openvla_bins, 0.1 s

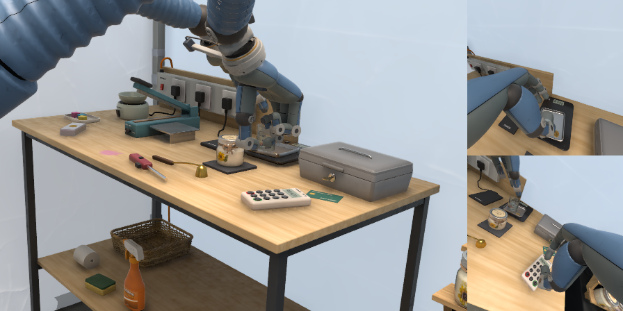R 64 -16 1279, -5 96 27, 76 -14 64, 7, tips 29 51 176, 32 99 179, 11 70 120, -18 65 106. L 90 -160 1652, 46 87 17, -16 27 -95, 76, tips 26 -24 198, 42 -125 200, 11 -126 200, -18 -65 106. Camera 459, 5 -96 -27

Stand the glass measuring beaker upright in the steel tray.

128 128 128 128 128 128 12 128 128 128 128 128 128 128 128 128 128 128 128 116 119 118 128 128 128 125 128 128 128 128 128 128 128 128 128 128 128 128
